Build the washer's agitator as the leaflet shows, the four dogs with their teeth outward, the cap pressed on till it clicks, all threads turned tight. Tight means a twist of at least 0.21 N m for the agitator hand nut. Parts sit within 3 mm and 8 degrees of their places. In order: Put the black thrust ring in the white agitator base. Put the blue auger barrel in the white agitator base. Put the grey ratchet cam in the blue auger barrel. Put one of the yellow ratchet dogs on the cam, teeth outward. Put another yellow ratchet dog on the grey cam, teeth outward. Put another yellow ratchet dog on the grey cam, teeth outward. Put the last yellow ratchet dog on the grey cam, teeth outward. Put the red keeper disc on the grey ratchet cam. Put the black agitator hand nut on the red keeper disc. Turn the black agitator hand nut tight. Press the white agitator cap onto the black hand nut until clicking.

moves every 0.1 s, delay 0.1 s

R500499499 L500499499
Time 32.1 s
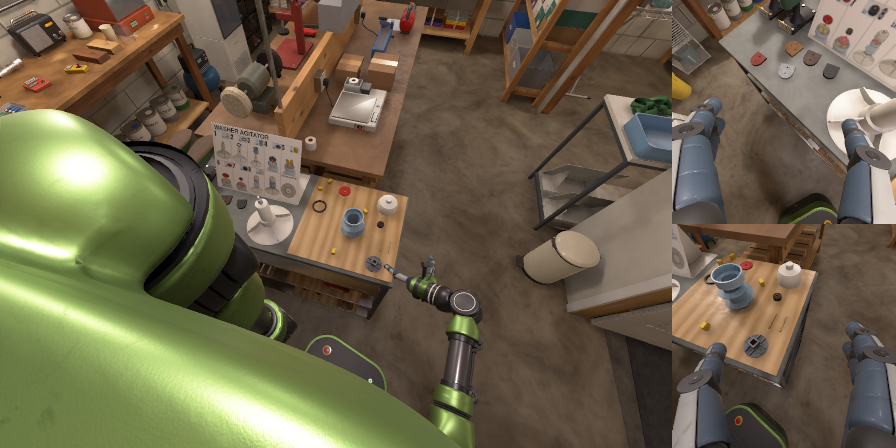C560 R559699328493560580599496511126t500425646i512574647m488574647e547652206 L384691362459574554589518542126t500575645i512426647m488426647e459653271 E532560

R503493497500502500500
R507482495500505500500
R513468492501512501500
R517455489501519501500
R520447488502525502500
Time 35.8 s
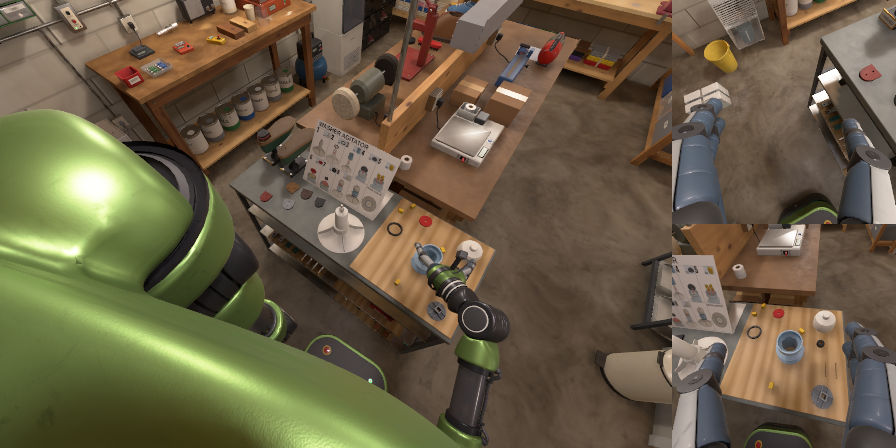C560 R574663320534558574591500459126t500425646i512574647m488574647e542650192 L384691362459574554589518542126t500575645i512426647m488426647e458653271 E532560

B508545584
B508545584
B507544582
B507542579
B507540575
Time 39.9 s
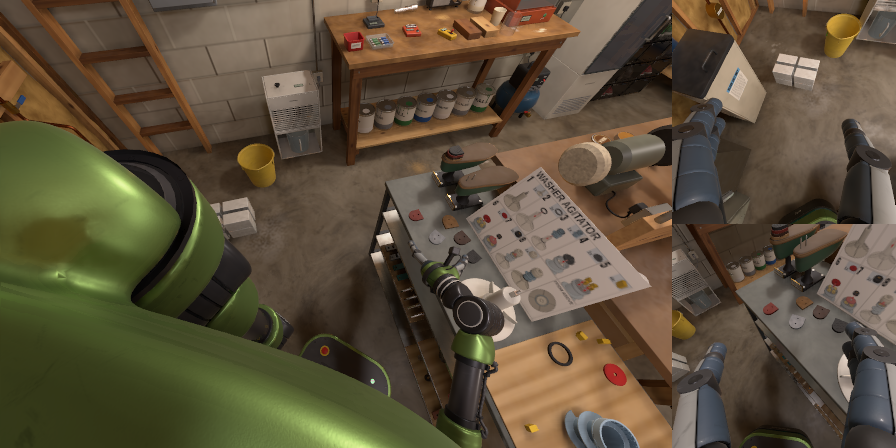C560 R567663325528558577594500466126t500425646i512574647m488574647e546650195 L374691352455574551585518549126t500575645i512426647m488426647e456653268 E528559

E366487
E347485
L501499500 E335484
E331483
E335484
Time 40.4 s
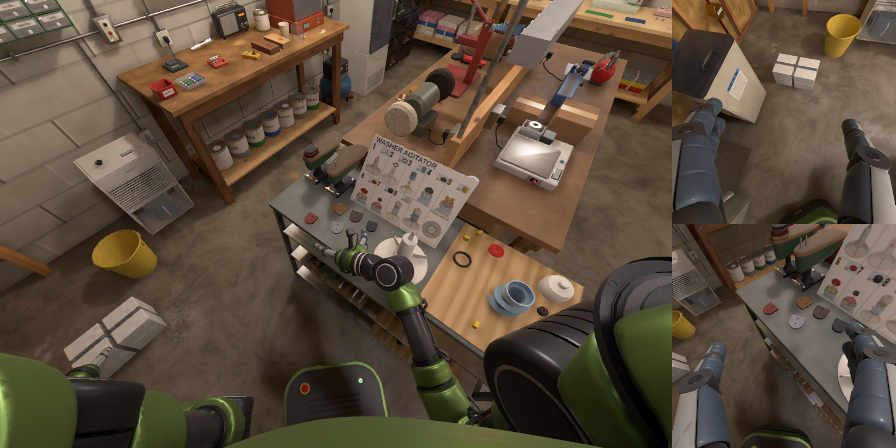C556 R492665347472558577594500534126t500425646i512574647m488574647e558651234 L326692245433574510534518592126t500575645i512426647m488426647e443654232 E488555

E347485
E367487
E393489
E423492
hold
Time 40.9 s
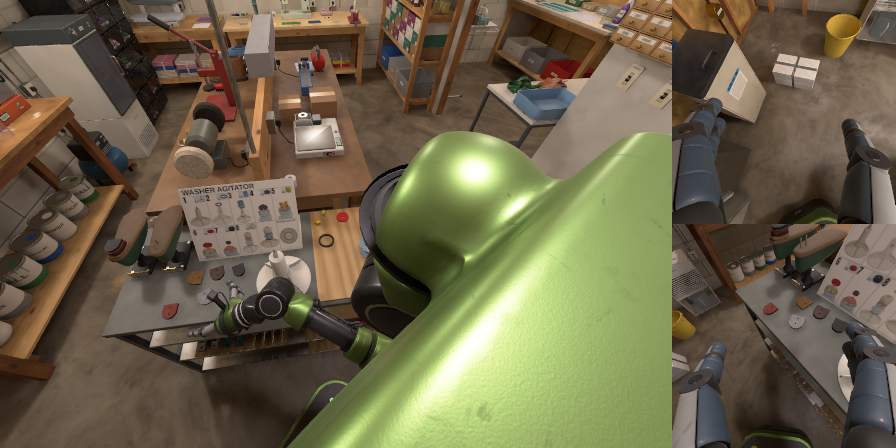C551 R411666308426558535543500590126t500425646i512574647m488574647e539653275 L366694119445574460459518589126t500575645i512426647m488426647e458656192 E443551

hold
hold
hold
hold
hold
hold
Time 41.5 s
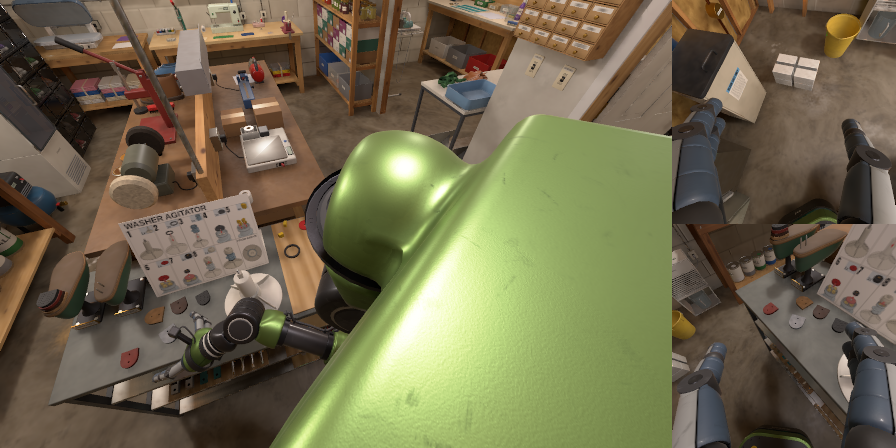C550 R400666294422558523528500596126t500425646i512574647m488574647e531653281 L385694100452574452446518582126t500575645i512426647m488426647e464656187 E434550

R507495513500501500500t500505500i500495500m500495500
R514491526500503500500t500512500i500488500m500488500
R523485544501506500500t500512500i500489500m500489500
R530480556501509500500t500511499i500490499m500490499
R534478565502512500500t500511499i500489499m500489499
R536477569502514499500t500511500i500489500m500489500
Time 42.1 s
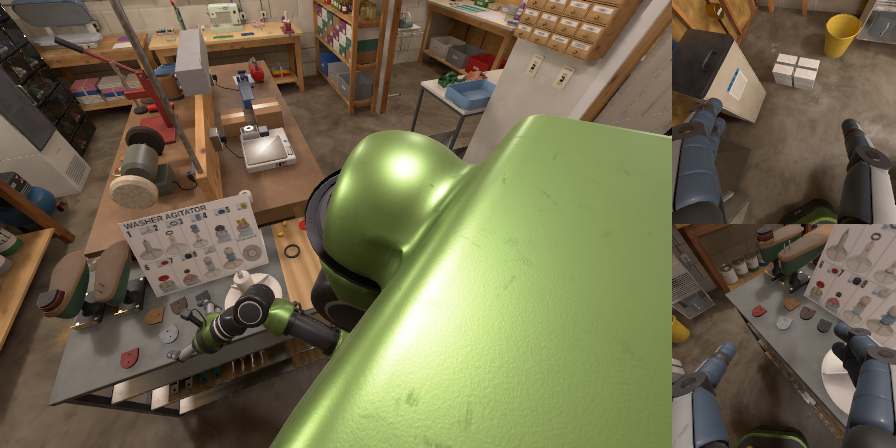C550 R406663305423557527533499594105t500438646i512561647m488561647e532653276 L385694100452574452446518582126t500575645i512426647m488426647e464656187 E434550

R537479572502517499500i500495500m500495500
R537482573503518499500t500509501i500493501m500493501
R537487574503520498500t500503500i500497500m500497500
R538492574503521498500t500503500i500495500m500495500
R538499574503521498500t500509499i500493500m500493500
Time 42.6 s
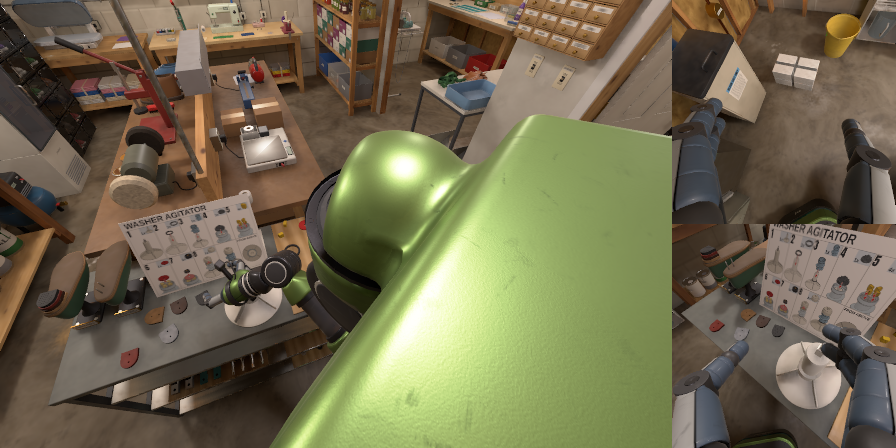C550 R421655334431557545552497585080t500452646i512549647m488549647e526653268 L385694100452574452446518582126t500575645i512426647m488426647e464656187 E434550

R538508574502521498500t500521497i500484499m500484499
R537517572502521498500t500499500i500500499m500500499
R536525571502521498500i500504500m500504500
R534535567503521497500
R532542564502520497500t500495500
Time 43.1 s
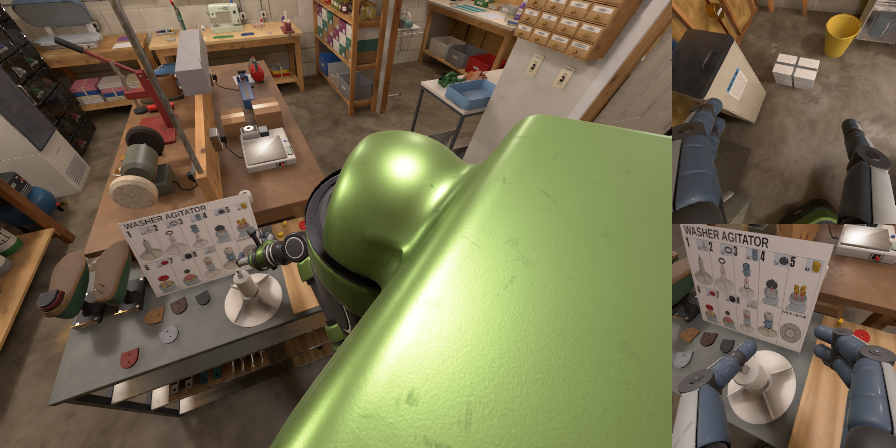C550 R436658364448557563574493567068t500458646i512543646m488543646e518654270 L385694100452574452446518582126t500575645i512426647m488426647e464656187 E434550

R530550559502518498500
R528553555502516498500i500501500m500501500
R525554548502513498500
R521550540501511498500
R517542531501508499500
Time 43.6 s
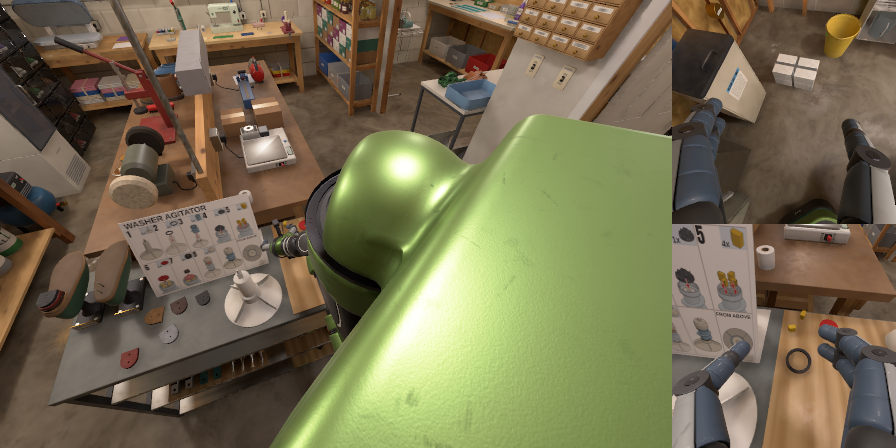C550 R448677388466557575587490548075t500453646i512545647m488545647e513655275 L385694100452574452446518582126t500575645i512426647m488426647e464656186 E434550

R512533523
R508521514500503499500
hold
hold
hold
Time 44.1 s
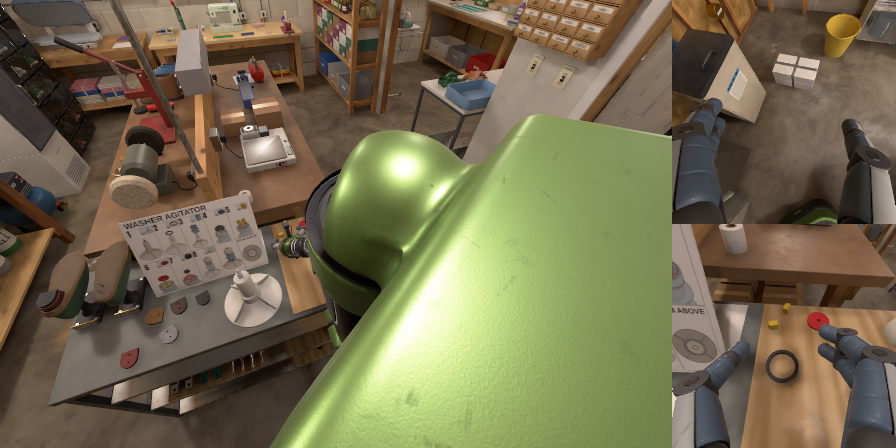C550 R453690397472557577590488541076t500453646i512546647m488546647e511656279 L385694100452574452446518582126t500575645i512426647m488426647e464656186 E434550

hold
R500510501
R500521502
R499532503
R499538504
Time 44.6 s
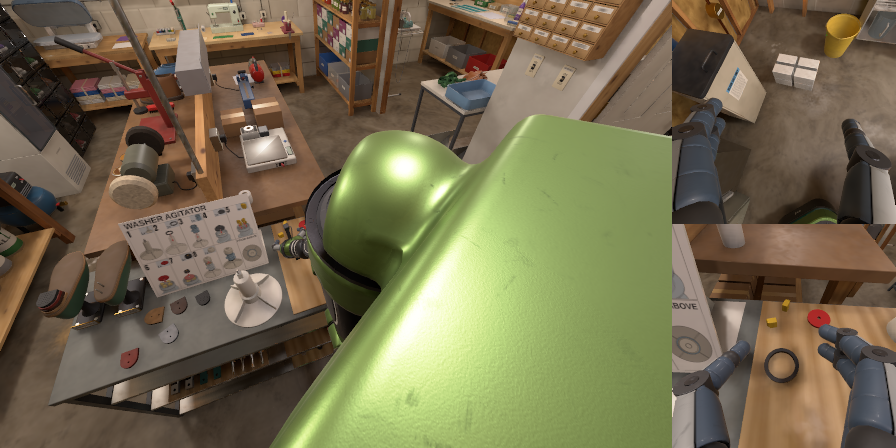C550 R453694398473557577590488541076t500453646i512546647m488546647e511656280 L385694100452574452446518582126t500575645i512426647m488426647e464656186 E434550

R499541504
R499541504
R499539504
R499535503
R500529501
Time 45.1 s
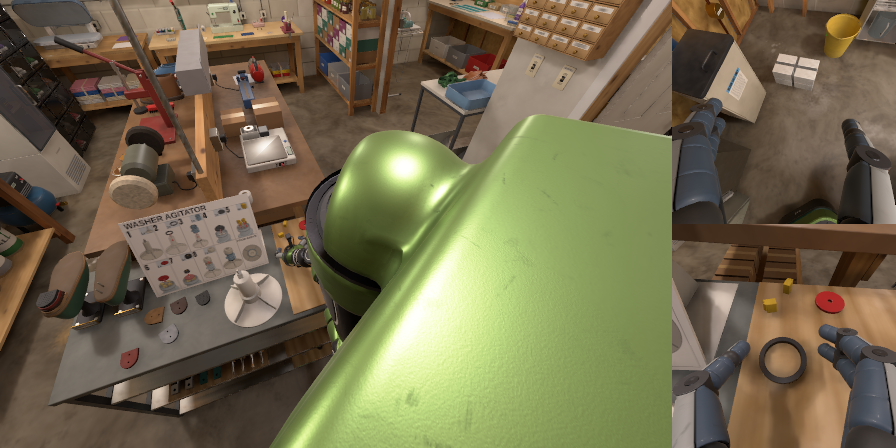C550 R452710399473557577590488541076t500453646i512546647m488546647e510656283 L385694100452574452446518582126t500575645i512426647m488426647e464656186 E434550

R501521500
R501513500
hold
hold
R501502499500500500500
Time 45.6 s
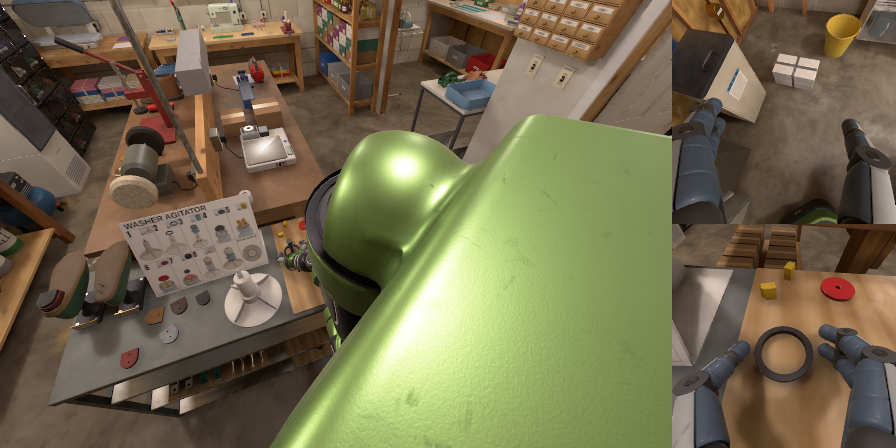C550 R452717400472557578590488541075t500453645i512546647m488546647e509656286 L385694100452574452446518582126t500575645i512426647m488426647e464656187 E434550

hold
hold
hold
Rt500505500i500495500m500495500
hold
Rt500505500i500495500m500495500
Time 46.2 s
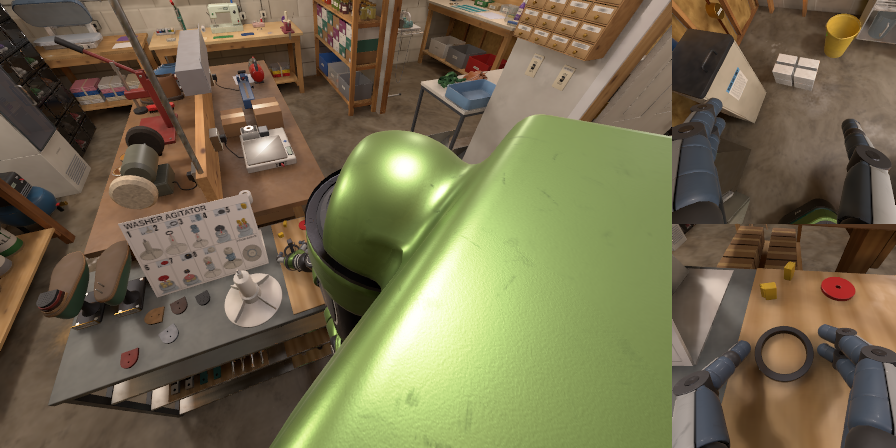C550 R452717400472556578591489541072t500454645i512544647m488544647e509656286 L385694100452574452446518582126t500575645i512426647m488426647e464656187 E434550

Rt500505500i500495500m500495500
Rt500505500
Rt500503500i500498500m500498500
Rt500504500i500498500m500497500
Rt500505500i500498500
hold
Ri500498500m500496500
hold
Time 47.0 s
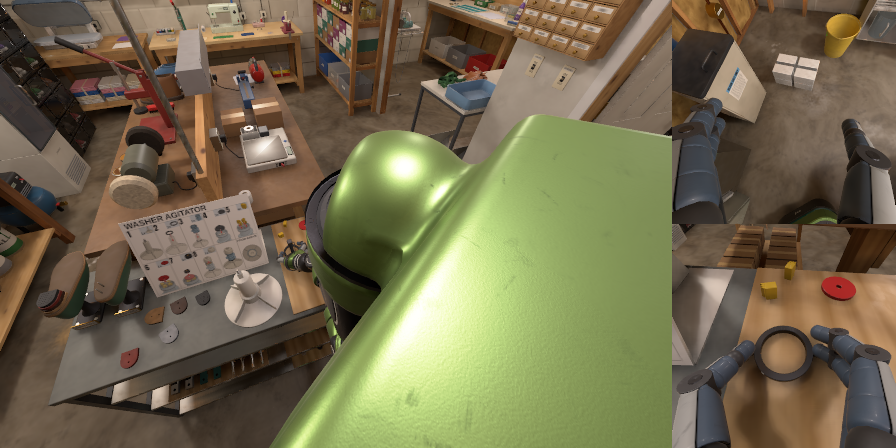C550 R452717400472557578590489541062t500459645i512536647m488539647e509656286 L385694100452574452446518582126t500575645i512426647m488426647e464656187 E434550

Rt500505500
Ri500499500
hold
R501499500m500495499
R501491500
R501480500500499500500
R500464498500496500500
R498452494500492500500
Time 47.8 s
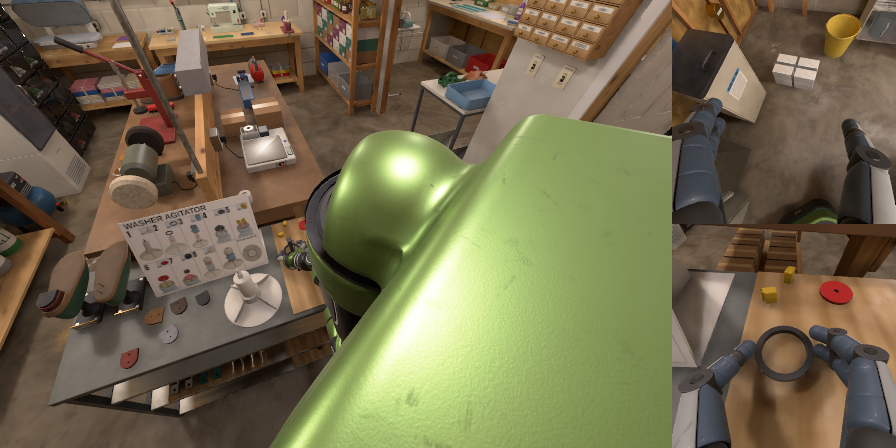C550 R452714399472557577590488542061t500460646i512536647m488540647e509656285 L385694100452574452446518582126t500575645i512426647m488426647e464656186 E434550

R494439487500488500500 L501500499
R490432480500484500500
R485430471500479500500
R481432464500476500500
R477436457500474500500
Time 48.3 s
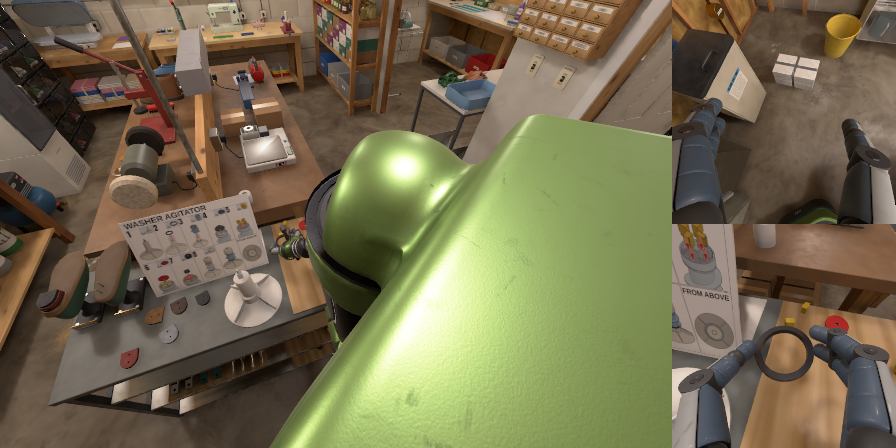C550 R448689392457557570580488559060t500460646i512535647m488540647e510656281 L385694100452574452446518582126t500575645i512426647m488426647e464656186 E434550

R474440453500473500500
R471445448500473500500
R469450446500473500500
R468455443500474501500
R467460442500476501500
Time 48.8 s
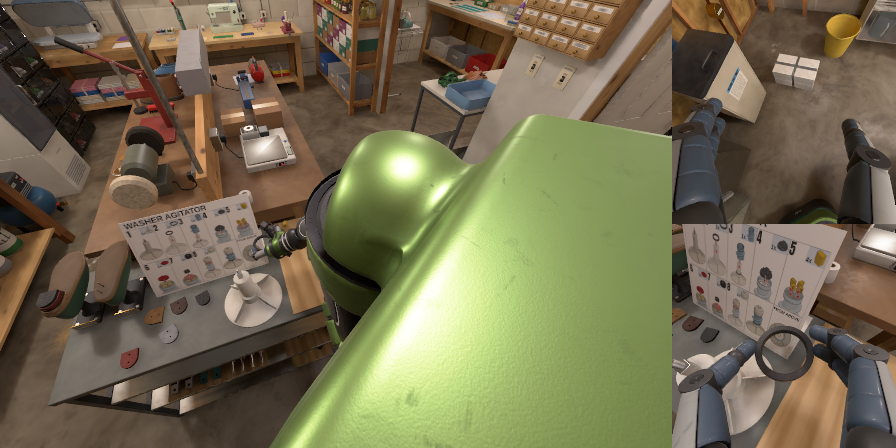C550 R436666372435557550554488583060t500460646i512535647m488540647e510656281 L385694100452574452446518582126t500575645i512426647m488426647e464656186 E434550

R468468444500480501500
R470477448500484500500
R476490458500488500500
R483500469499492501500
R490504482
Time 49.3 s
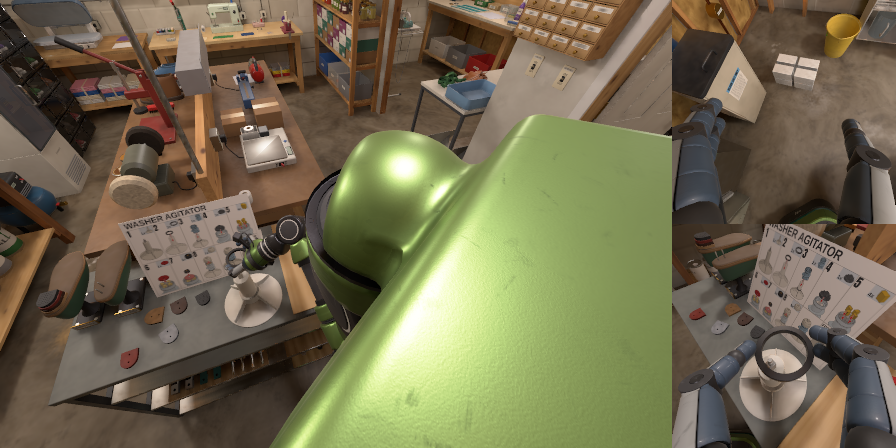C550 R424656351425557534533487594060t500460646i512535647m488540647e511656281 L385694100452574452446518582126t500575645i512426647m488426647e464656186 E434550

R496504491
hold
hold
hold
R501512501
